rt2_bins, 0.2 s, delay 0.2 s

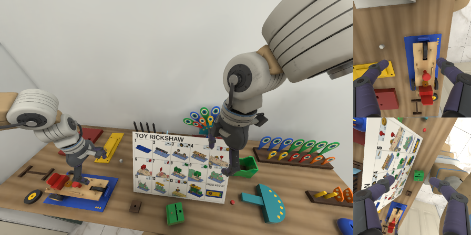R 268 -149 1096, 0 0 -100, -100 -8 0, 64, tips 0 -41 146, 0 40 147. L 368 289 930, 0 0 -100, -96 28 0, 89, tips 0 54 146, 0 -52 147. Base. Head -7 41. Camera 104 -9 1401, 75 -9 -66, -12 -99 0

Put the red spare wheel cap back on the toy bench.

0 128 128 128 128 128 128 124 128 128 128 128 128 128 128 128 128 128 128 128 74 128 128 128 128 128 128 126 121 125 128 128
